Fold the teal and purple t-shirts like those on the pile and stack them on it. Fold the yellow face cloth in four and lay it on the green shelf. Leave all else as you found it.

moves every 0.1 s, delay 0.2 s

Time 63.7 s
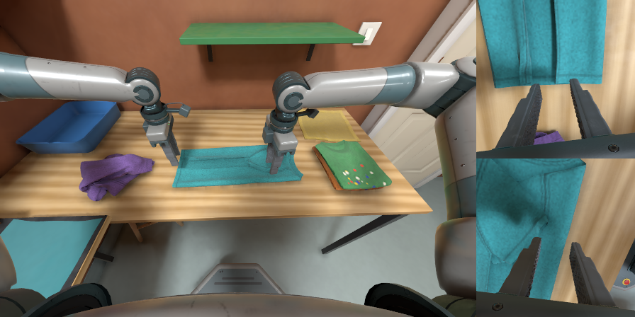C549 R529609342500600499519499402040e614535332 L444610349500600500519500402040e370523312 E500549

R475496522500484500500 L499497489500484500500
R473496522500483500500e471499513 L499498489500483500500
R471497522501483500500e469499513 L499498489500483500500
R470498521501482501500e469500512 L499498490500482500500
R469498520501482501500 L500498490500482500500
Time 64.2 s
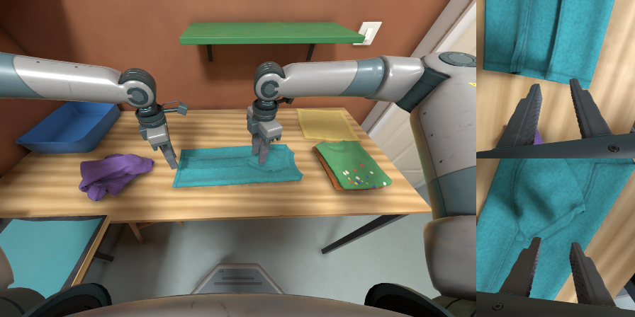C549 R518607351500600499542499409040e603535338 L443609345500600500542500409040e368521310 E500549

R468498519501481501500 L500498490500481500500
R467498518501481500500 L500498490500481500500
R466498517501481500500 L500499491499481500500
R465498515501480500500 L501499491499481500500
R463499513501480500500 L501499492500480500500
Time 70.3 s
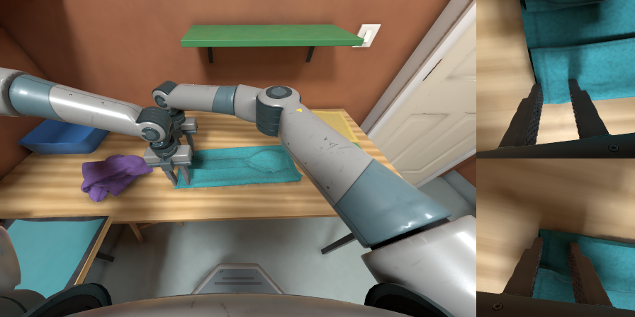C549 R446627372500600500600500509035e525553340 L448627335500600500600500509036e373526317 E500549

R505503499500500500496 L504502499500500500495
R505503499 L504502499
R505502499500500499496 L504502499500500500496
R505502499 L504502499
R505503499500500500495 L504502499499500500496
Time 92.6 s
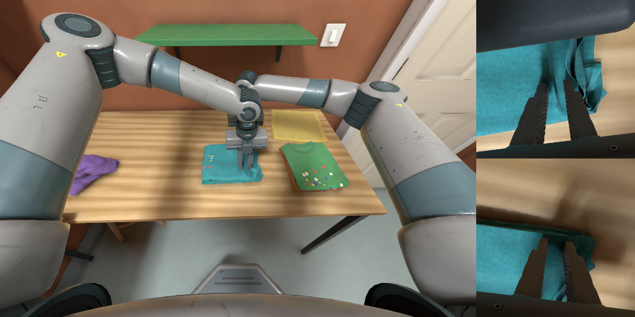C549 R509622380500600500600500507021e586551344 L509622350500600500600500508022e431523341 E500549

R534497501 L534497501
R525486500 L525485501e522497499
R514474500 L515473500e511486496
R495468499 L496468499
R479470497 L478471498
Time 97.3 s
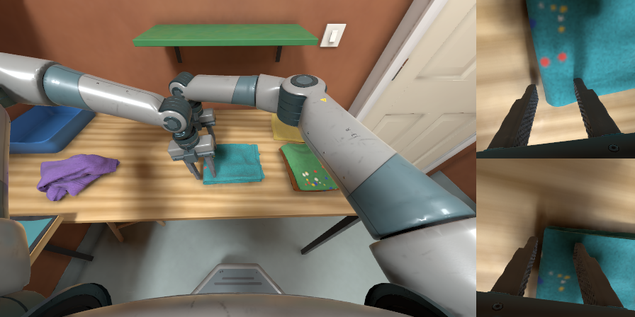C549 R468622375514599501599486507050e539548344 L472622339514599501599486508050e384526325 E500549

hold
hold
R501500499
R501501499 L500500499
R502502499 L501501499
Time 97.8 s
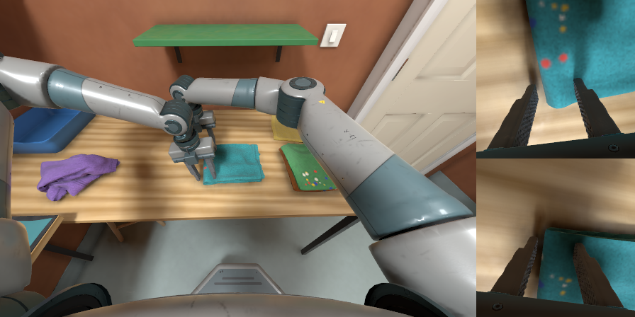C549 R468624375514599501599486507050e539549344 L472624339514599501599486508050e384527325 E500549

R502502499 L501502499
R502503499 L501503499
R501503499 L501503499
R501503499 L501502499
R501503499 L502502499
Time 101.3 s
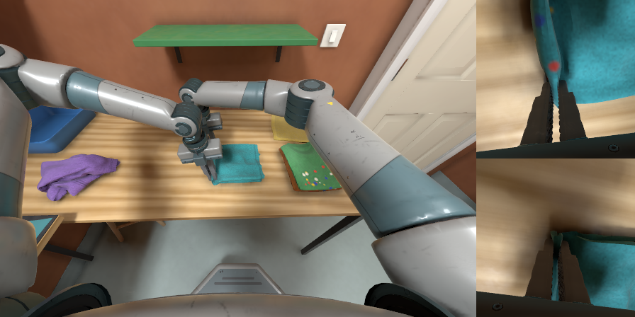C549 R474626376513599501599486508007e545551345 L477626340514599501599486508008e390529329 E500549

hold
R503495499500500501500 L503495498500500502500
R504487499500500503500 L504487498500500503500
R506480498500500504500 L505481498500500504500
R506476498500501504500 L506477498500500505500
R506474497500500504500 L506475497500500505500
R507474497500500504500 L507474497500501505500
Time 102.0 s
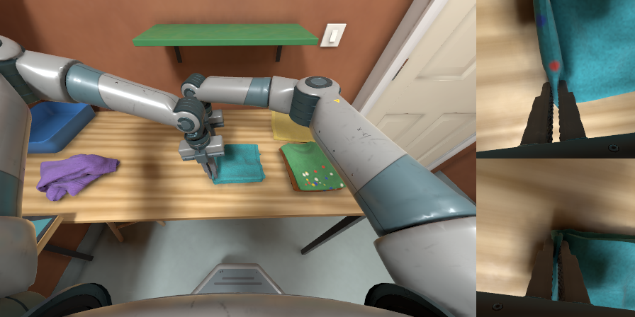C549 R475622376510599501599490508007e548549345 L478621340511599501599489508008e392526329 E500549

R508473497500500504500 L508474497
R510473497 L510473497500500503500
R510472496499500503500e515485500 L511473495500500503500e515479500
R512471495499500503500 L512472495500500503500
R513470494500500503500 L513471494500500503500
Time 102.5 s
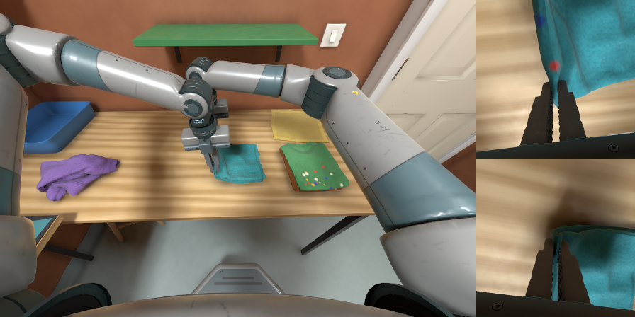C549 R478610375505600501600495507007e555544346 L481610339505600501600495508008e397518330 E500549

R514470494500500503500 L514470494500500503500
R514469494 L514469494499500503500
R515469494499500502500 L515468494
R515468493 L516468493
R515468493 L517468493500500501500
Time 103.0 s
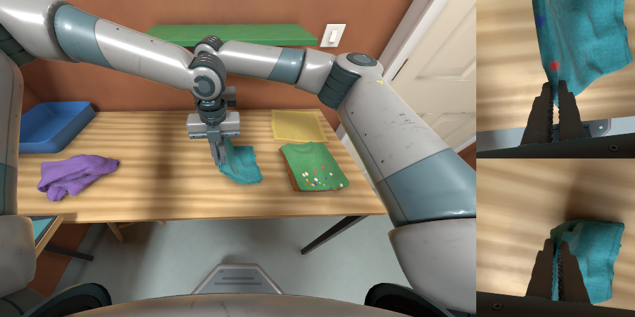C549 R484598373501600501600499507007e563538346 L487598337501600500600499508008e405508329 E500549

R516467493 L519468492e518480495
R517466493e514480495 L519467493
R518466492 L518466492
R518465492501500500500 L515465492
R518464492502504500500 L511465492502504500500
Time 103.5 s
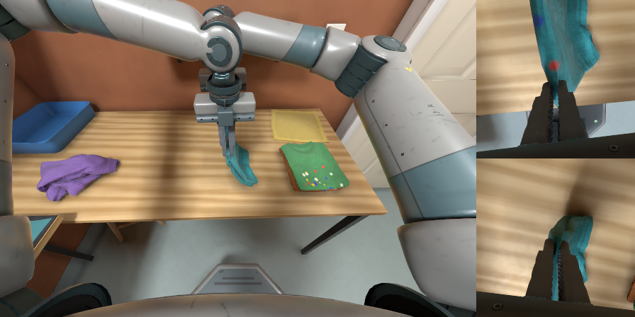C549 R490584370500600500600500507007e570530344 L494583334500600500600500508008e412499327 E500549

R519462492505507500500 L509463492505507500500
R520462492506510500500 L507462492507510501500
R520464492507512501500 L505464492507512501500
R519472493506513501500 L503472494506513501500
R517482496505513501500e517486492 L501482497505513502500
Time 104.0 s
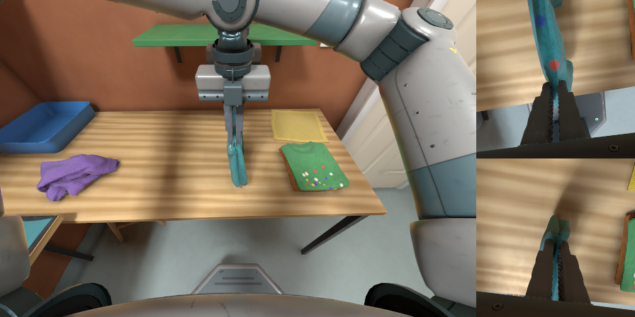C549 R499568367500600506600500499007e578520341 L499568331500600506600500499008e415490323 E500549

R514489498504514501500 L498489500504514502500
R512493499503514502500 L495493502504514502500
R511494498503515502500 L493494503503515502500
R511495498503515502500 L492495503503515502500
R510496498503515502500 L491496504503515502500e491503499
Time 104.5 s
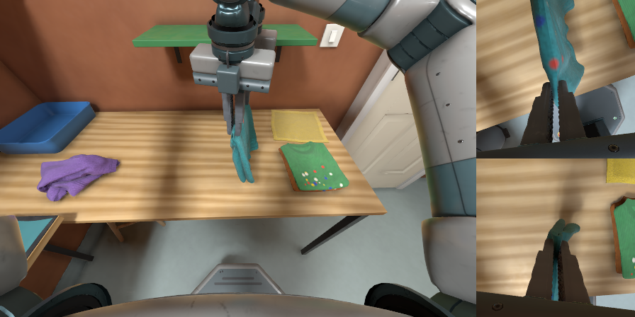C549 R505561367500599513598503478007e585514338 L498561331499599513598503479008e415487320 E500549

R510498498503515502500 L491497504503515502500
R509498498503515502500 L491498505503515503500
R509499498503515502500 L492499505503515503500
R508499498503514503500 L492499506504515503500
R508499498503514503500 L492499507503515503500
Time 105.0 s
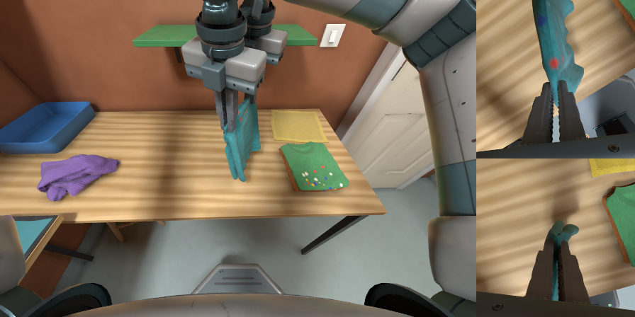C549 R510560366500598518589508455007e591513336 L494560334499598518589509456008e410489320 E500549

R508498497503514503500 L492499508503514503500
R507499497503515503500e509496495 L492499508503514503500
R507499497503515503500 L492499508503514503500
R507499497503514503500 L493499508503514503500
R507499497503514503500 L494499508503514504500
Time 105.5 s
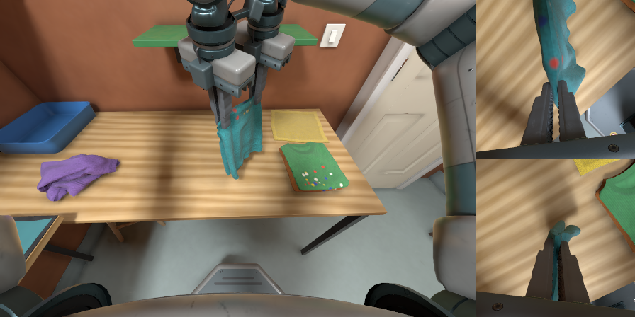C549 R513560366500598522578514439007e594512334 L491560337499598522578514440008e407491321 E500549

R506499497502513504500 L494499509503514504500
R506499496502513504500 L494499509503514505500
R506499496502513504500 L494499509502513504500
R505499495502513504500 L495499509502513504500
R505499495502513504500 L495499509502513504500
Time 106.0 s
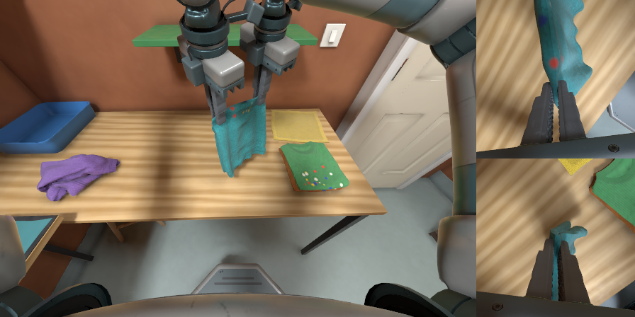C549 R516560365499597526563520425007e598510332 L488560341499597526563521425008e405493321 E500549

R504499495502513504500 L495499509502513504500
R504499495502512504500 L496499509502512504500
R503499495502512504500 L497499508502512504500e499503501
R503499495501512504500 L497499508502512505500
R503499495501511504500 L497499509502511505500
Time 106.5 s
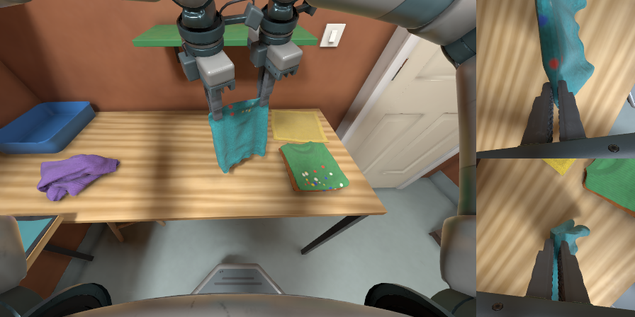C549 R518560363498596529546526415007e601510331 L486560346498596528547526415008e403496322 E500549

R503499495501511504500 L497499509502511504500
R502499495502510504500 L498500508502511504500
R502499495502510504500 L498499508502510504500
R502499495502510504500e505498497 L498499507502510504500
R502499496501510504500e504497497 L498499507502510504500
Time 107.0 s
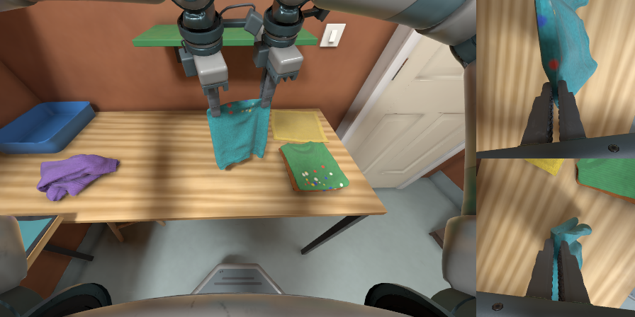C549 R519560361497595531530530410007e604509330 L485560350497595531530530410008e403497323 E500549

R501499496501509504500 L499499507501509504500
R500499496501509504500 L499499507501509504500
R501499496501508503500 L499499507501508504500
R501499496501507503500 L499499506502508503500
R501499496501505502500
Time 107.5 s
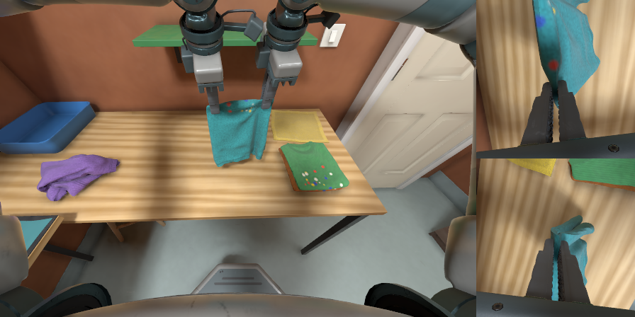C549 R520560360496594533515533407007e605508328 L484560354496594533515533407008e403498324 E500549

hold
hold
hold
hold
hold
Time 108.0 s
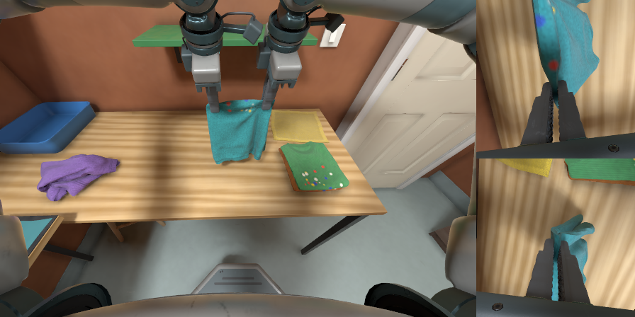C549 R520560359496594534509535407007e606508328 L484560355496594535509535407007e403499324 E500549

hold
hold
hold
hold
hold
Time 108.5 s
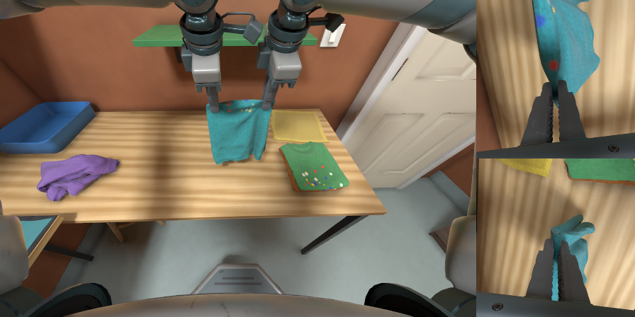C549 R520560359496594534509534407007e606508328 L484560355496594535510535407007e403499324 E500549

hold
hold
hold
hold
B499496500
B497488500
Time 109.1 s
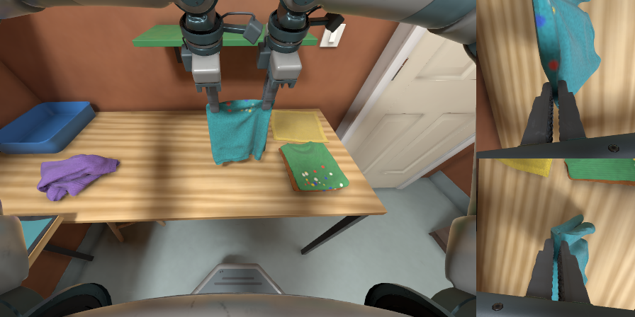C549 R520560359496594534509534407007e606508328 L484560355496594535510535407007e403499324 E500549

L501499499 B494476500
B492464500
B490454500
B488447500
B486441500
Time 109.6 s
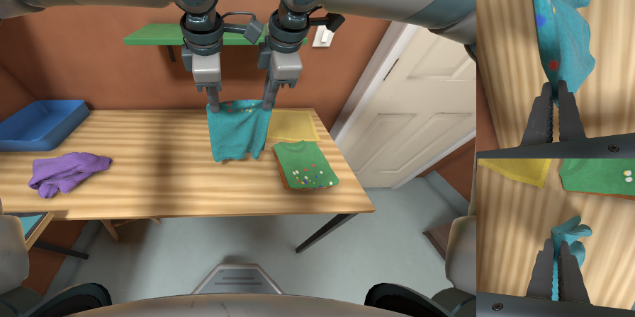C549 R521560359497594534509534407007e605508328 L485560355496594535510535407007e402499324 E500549

R499499499 B485438501
B485436501
B485437500
B486439500
B487444500
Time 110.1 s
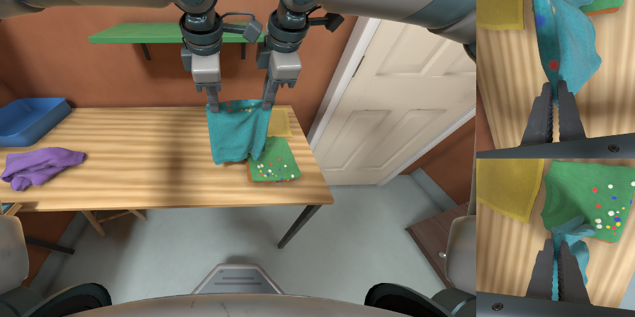C549 R520560359496594534509535407007e603508329 L484560355496594535510535407007e399499325 E500549

B489451501
B491460500
B493470500
B495481500
hold
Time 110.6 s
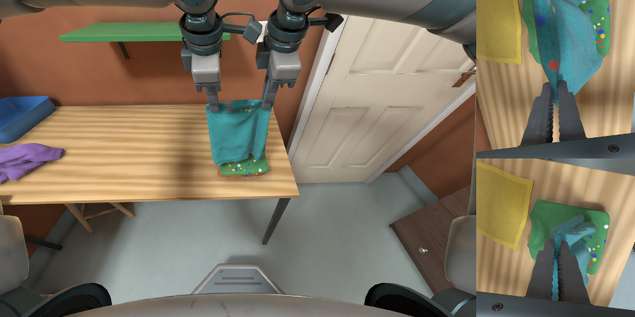C549 R520560359496594534509535407007e603508328 L484560355496594535509535407007e400499324 E500549

hold
hold
hold
hold
hold
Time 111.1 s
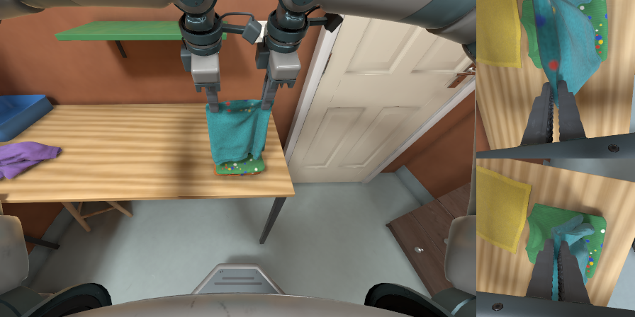C549 R520560359496594534509534407007e607508328 L484560355496594535510535407007e403499324 E500549

hold
hold
hold
hold
hold
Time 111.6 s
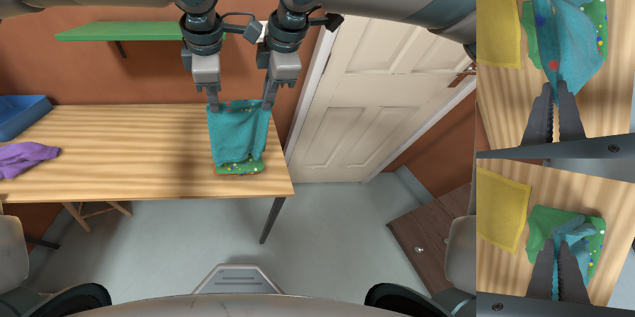C549 R520560359496594534509534407007e606508328 L484560355496594535510535407007e403499324 E500549

hold
hold
hold
hold
hold
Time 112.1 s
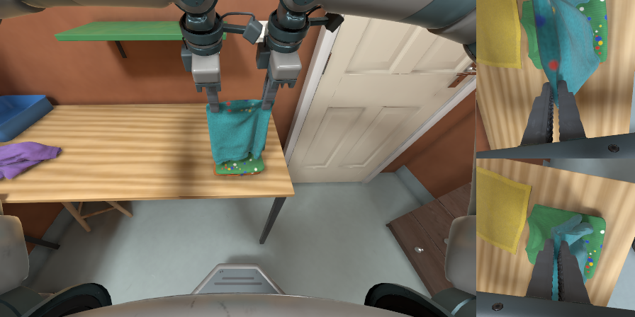C549 R520560359496594534509534407007e606508328 L484560355496594535510535407007e403499324 E500549

hold
hold
hold
R499499505 L499499504
R499498511 L499498510
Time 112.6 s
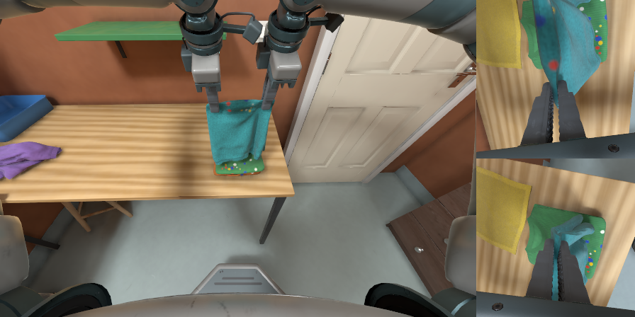C549 R520560359496594534509534407007e606508328 L484560355496594535510535407007e403499324 E500549

R498498516501500500500 L498498516501500500500
R498498518 L498498518
R498498519502500500500 L498498520
R498498520 L497498520501501500500
R498498521 L497499522502501500500
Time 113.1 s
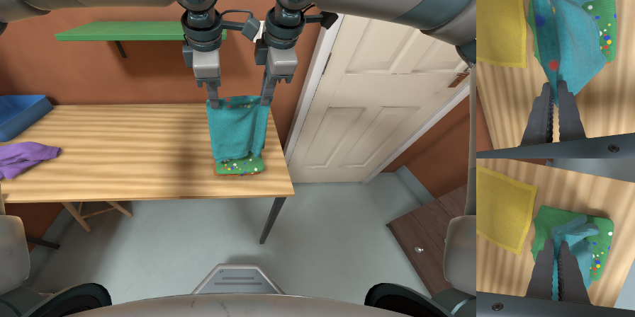C549 R519560366496594535509535407007e605509329 L483560362496594535510535407007e403501325 E500549

R498498523 L497499522
R498498524502500500500 L497499524
R497498525 L497498525502500501500
R497498525 L497499525
R497498526502500501500 L497499526502500501500e505504504
